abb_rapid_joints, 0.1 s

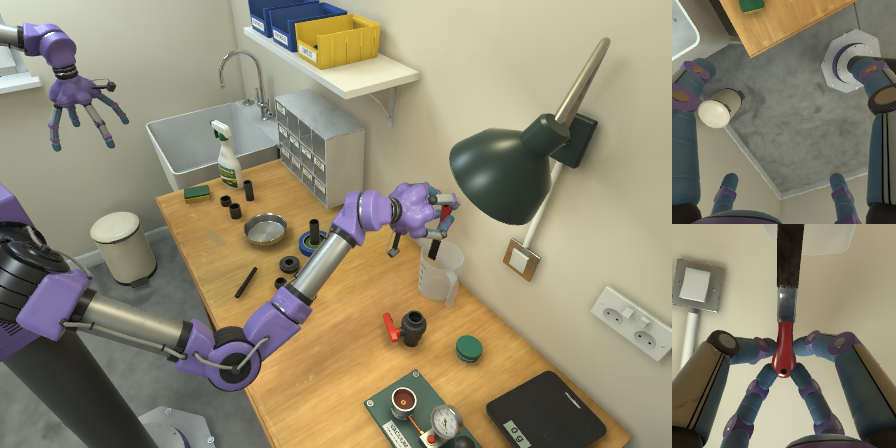R joints 34 41 83 36 -61 -23, 816 -641 320, 87 -33 -37, 49 71 51, 27, tips 0 -25 178, 26 1 178, 1 22 177, -23 0 177. L joints -2 137 118 -70 81 -93, 444 405 349, 0 0 -100, 0 -100 0, 195, tips 0 110 179, 110 0 179, 0 -110 179, -110 0 179. Camera 17 -936 968, 59 48 -65, 63 -78 -1
T_ROB_R: MoveAbsJ [34.1,40.5,83.0,35.9,-61.3,-22.6], vmax, fine, tool0;
T_ROB_R: g_MoveTo 27.1;
T_ROB_R: Set_thumb [0.0,-25.0,178.0];
T_ROB_R: Set_index [26.4,1.1,178.4];
T_ROB_R: Set_middle [0.9,21.7,177.1];
T_ROB_R: Set_ring [-23.1,-0.5,177.2];
T_ROB_L: MoveAbsJ [-1.5,137.5,117.7,-69.9,81.2,-93.4], vmax, fine, tool0;
T_ROB_L: g_MoveTo 195.4;
T_ROB_L: Set_thumb [0.0,109.8,178.8];
T_ROB_L: Set_index [109.9,0.0,178.8];
T_ROB_L: Set_middle [0.0,-109.9,178.8];
T_ROB_L: Set_ring [-109.9,0.0,178.8];

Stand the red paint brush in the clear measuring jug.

T_ROB_R: MoveAbsJ [35.8,36.0,78.5,24.0,-54.6,-12.9], vmax, fine, tool0;
T_ROB_R: g_MoveTo 12.1;
T_ROB_R: Set_thumb [1.0,-15.1,173.0];
T_ROB_R: Set_index [10.4,-7.8,170.3];
T_ROB_R: Set_middle [-3.9,15.5,174.1];
T_ROB_R: Set_ring [-13.1,3.2,172.2];
T_ROB_L: MoveAbsJ [-1.4,137.2,117.7,-70.0,81.3,-93.4], vmax, fine, tool0;
